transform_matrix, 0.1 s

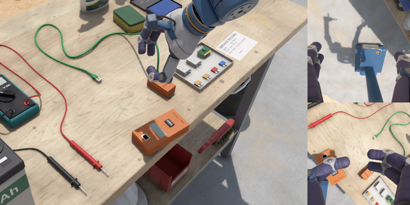R 667 -345 182, 49 -23 -84, 16 -93 34, 27, tips 0 -23 129, 12 22 131, -12 21 131. L 660 225 215, 0 0 -100, 0 -100 0, 126, tips 0 75 145, 12 -74 147, -12 -74 147. Camera 736 214 663, -12 -68 -73, -99 7 10
right matrix: 0.857 0.156 0.491 0.667 0.300 -0.926 -0.229 -0.345 0.419 0.343 -0.841 0.182; gripper: 0.027; thumb: 0.000 -0.023 0.129; index: 0.012 0.022 0.131; middle: -0.012 0.021 0.131
left matrix: 1.000 -0.001 -0.002 0.660 -0.001 -1.000 -0.001 0.225 -0.002 0.001 -1.000 0.215; gripper: 0.126; thumb: 0.000 0.075 0.145; index: 0.012 -0.074 0.147; middle: -0.012 -0.074 0.147

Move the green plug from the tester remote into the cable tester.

right matrix: 0.892 -0.278 0.357 0.643 -0.195 -0.948 -0.250 -0.377 0.408 0.153 -0.900 0.175; index: 0.012 0.021 0.131
left matrix: 1.000 -0.001 0.000 0.660 -0.001 -1.000 -0.001 0.225 0.000 0.001 -1.000 0.215
